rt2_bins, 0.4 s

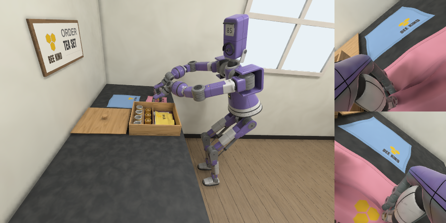R 617 -279 29, 0 0 -100, 100 -3 0, 0, tips 15 37 124, 22 50 126, 5 47 125, -13 47 122. L 628 -96 16, 2 2 -100, -100 3 -2, 0, tips 16 -43 122, 21 -56 125, 4 -55 123, -13 -53 122. Base. Camera 715 1122 648, -13 -86 -49, -99 10 10

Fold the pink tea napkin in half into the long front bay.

0 130 128 151 128 128 130 255 128 128 128 128 127 128 128 128 128 128 128 128 126 128 153 126 130 128 255 128 128 128 128 128 128 128 128 128 128 129 128 128 128 128
